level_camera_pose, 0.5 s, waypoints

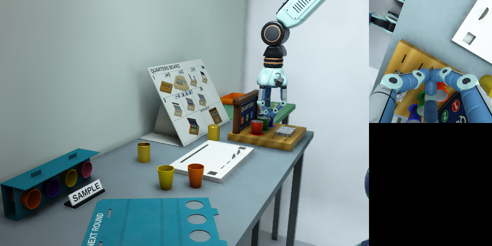R 279 275 1133, 0 100 -1, -87 1 49, 0, tips 0 -9 147, 6 4 145, -6 4 145. Base. Camera 398, 0 26 96, 100 -1 0
R570569533500600499413501549000t500500500i500500500m500500500 B500500500

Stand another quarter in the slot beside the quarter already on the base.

R599575565501600499413501550000t500511494i494492495m505493496
